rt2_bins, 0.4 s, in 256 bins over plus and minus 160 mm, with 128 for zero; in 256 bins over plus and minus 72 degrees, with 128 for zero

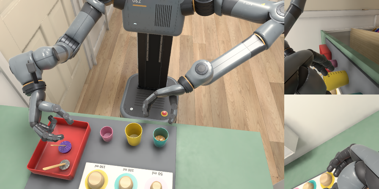R 711 -182 187, 16 87 -46, 89 -33 -32, 34, tips 17 21 124, 26 72 125, 6 72 124, -13 40 66. L 558 90 83, 79 -14 -60, 17 99 -1, 73, tips 17 -2 123, 28 -91 125, 6 -92 125, -17 -91 121. Camera 976 98 752, -60 -10 -79, -17 99 0

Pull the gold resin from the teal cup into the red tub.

0 118 212 120 125 137 134 164 128 128 128 128 128 128 128 128 128 128 128 128 132 143 123 128 127 128 61 128 128 128 128 128 128 128 128 128 128 128 128
